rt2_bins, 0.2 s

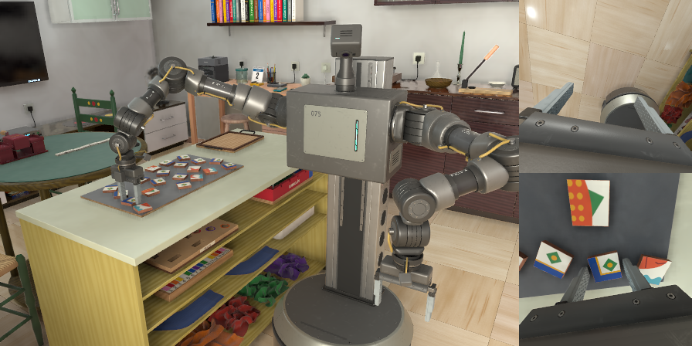R 465 -617 766, 0 0 -100, -6 100 0, 61. L 480 344 686, 0 0 -100, 0 -100 0, 110. Base. Camera 1416 557 1375, -78 -52 -34, -54 84 -3

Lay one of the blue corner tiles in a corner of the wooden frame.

0 127 128 128 128 128 128 206 128 128 128 128 128 128 0 128 128 128
